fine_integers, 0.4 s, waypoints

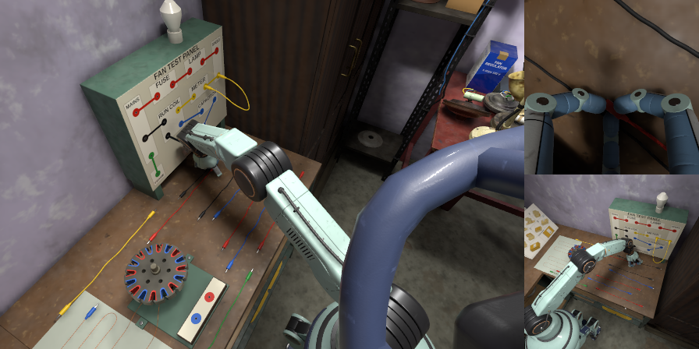R 601 -342 4, 1 -35 -94, -3 94 -35, 11, tips 0 -16 131, 11 5 132, -12 6 132. Base. Camera 140 236 852, 26 -58 -77, -88 -46 5
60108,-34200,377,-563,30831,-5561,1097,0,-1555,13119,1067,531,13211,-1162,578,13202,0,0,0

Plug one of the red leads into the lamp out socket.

60117,-34217,2652,-2708,29846,-6068,0,0,-1378,13043,573,353,12924,-694,465,12940,20,-7,5
